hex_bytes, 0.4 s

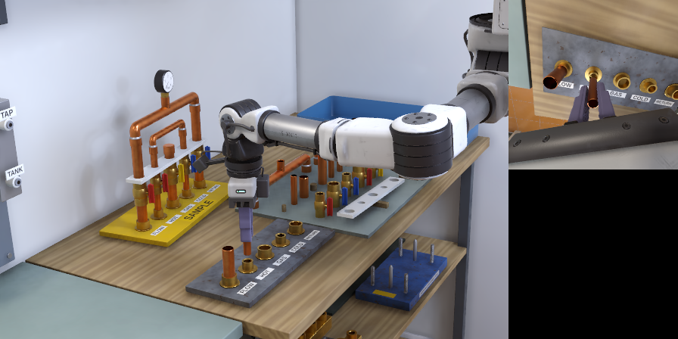R -39 663 1462, 0 100 0, 10 0 100, 14. Base. Camera 756, -1 34 94, 100 4 0

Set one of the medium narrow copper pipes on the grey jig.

8098048A3800800800FFF800800800
